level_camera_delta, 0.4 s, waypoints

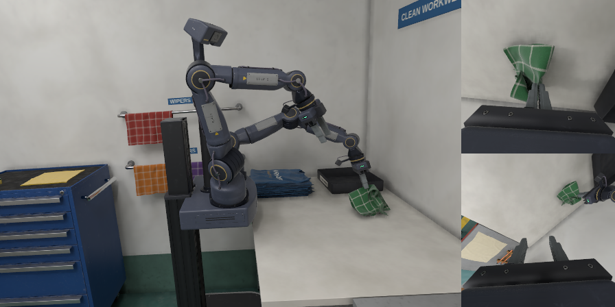R 321 199 1071, 48 87 4, 52 -32 79, 45. L 603 509 1373, 26 95 -17, 15 13 98, 3. Base. Camera 1420, -1 22 98, 100 7 0

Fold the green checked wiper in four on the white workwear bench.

L506527547498500500498 B500500500
